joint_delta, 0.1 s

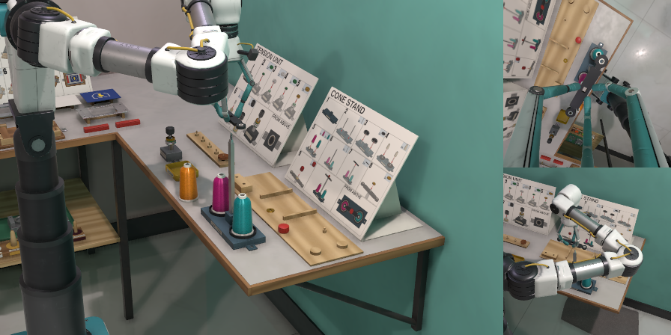R joints 82 52 -74 131 91 -101 -102, 457 -171 308, 1 0 -100, -100 -1 -1, 25, tips 0 -22 199, 15 9 199, -14 9 199. Torso joints 453. Base. Camera -214 -1968 1037, 34 84 -41, 93 -38 0

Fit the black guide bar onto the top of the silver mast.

R478529492511479511438485t500505499i500496499m500496500 B500500500
